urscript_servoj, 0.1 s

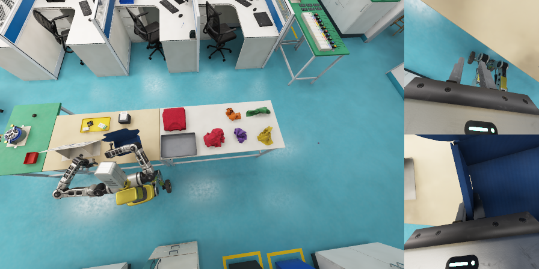R joints 117 -7 -108 90 -94 71 95, 445 115 163, 50 3 -87, 6 -100 0, 9. L joints 131 79 -112 123 -73 102 -126, 325 330 202, 0 0 -100, 17 -99 0, 32. Torso joints 349. Base. Camera -150 -611 1682, 32 -13 -94, -28 -96 4
servoj([2.0372, -0.1230, -1.8793, 1.5714, -1.6321, 1.2381, 1.6665]) # right
rq_move(233) # right
servoj([2.2938, 1.3806, -1.9500, 2.1454, -1.2786, 1.7793, -2.2035]) # left
rq_move(180) # left
set_torso([0.349])
set_base([0.000, 0.000, 0.0000])

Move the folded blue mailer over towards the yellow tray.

servoj([2.0356, -0.1593, -1.8851, 1.4990, -1.6092, 1.2811, 1.6992]) # right
rq_move(239) # right
servoj([2.2939, 1.3804, -1.9498, 2.1462, -1.2782, 1.7790, -2.2025]) # left
set_base([0.000, 0.000, 0.0002])
